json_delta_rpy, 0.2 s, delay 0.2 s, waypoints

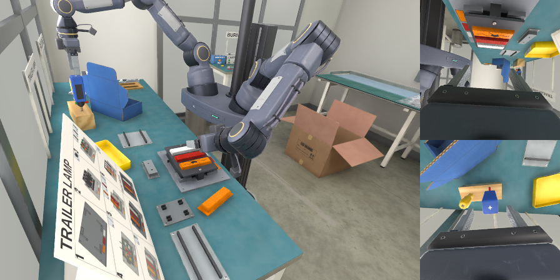R 579 -373 253, 0 0 -100, 16 99 0, 75. L 444 245 159, -26 -82 -50, 95 -30 0, 90. Base. Camera 912 661 525, -66 -56 -50, -68 72 10

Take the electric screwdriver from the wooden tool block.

{"right": {"position": {"x": 0.0, "y": 0.0, "z": -70.0}, "rotation": {"roll": 0.0, "pitch": 0.0, "yaw": -0.1}}, "left": {"position": {"x": -0.6, "y": 0.3, "z": -0.8}, "rotation": {"roll": 0.1, "pitch": 0.2, "yaw": 0.5}}, "base": {"forward": 0.3, "left": -0.5, "turn_left": 0.0}}
